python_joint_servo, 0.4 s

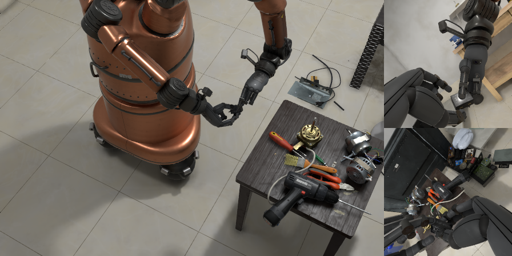R joints -41 101 37 49 0 34 46, 212 486 318, -85 49 -21, 47 49 -74, 7, tips 12 30 104, 19 49 106, 5 50 105, -9 36 47. L joints 74 36 -25 120 -92 -88 17, 194 496 332, 59 -14 -80, -81 -13 -57, 24, tips 13 -15 104, 13 -65 105, 5 -37 62, -8 -34 55. Torso joints 9. Camera 1039 821 1460, -50 -30 -81, -48 88 -2
right.servo_j([-0.712, 1.756, 0.640, 0.849, -0.005, 0.586, 0.794])
right.gripper.move(0.007)
right.move_thumb(0.012, 0.030, 0.104)
right.move_index(0.019, 0.049, 0.106)
right.move_middle(0.005, 0.050, 0.105)
right.move_ring(-0.009, 0.036, 0.047)
left.servo_j([1.295, 0.630, -0.439, 2.094, -1.604, -1.543, 0.294])
left.gripper.move(0.024)
left.move_thumb(0.013, -0.015, 0.104)
left.move_index(0.013, -0.065, 0.105)
left.move_middle(0.005, -0.037, 0.062)
left.move_ring(-0.008, -0.034, 0.055)
torso.move(0.009)

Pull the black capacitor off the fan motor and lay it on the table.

right.gripper.move(0.000)
right.move_thumb(0.019, 0.071, 0.077)
right.move_index(0.015, 0.022, 0.090)
right.move_middle(0.004, 0.026, 0.089)
left.servo_j([1.287, 0.656, -0.426, 2.089, -1.580, -1.532, 0.275])
left.gripper.move(0.014)
left.move_thumb(0.013, -0.021, 0.104)
left.move_index(0.013, -0.056, 0.105)
left.move_ring(-0.008, -0.034, 0.056)
